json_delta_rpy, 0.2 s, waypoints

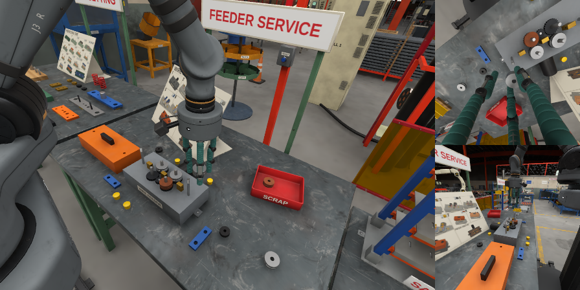R 459 18 982, 1 0 -100, -33 94 -1, 45. Base. Camera 178 -286 1385, 60 53 -60, 70 -71 7

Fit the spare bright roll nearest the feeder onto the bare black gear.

{"arm": {"position": {"x": -22.0, "y": 46.4, "z": -0.3}, "rotation": {"roll": 0.2, "pitch": 0.3, "yaw": -11.8}, "grip": 0.28}, "base": {"forward": 0.0, "left": -0.1, "turn_left": 0.0}}
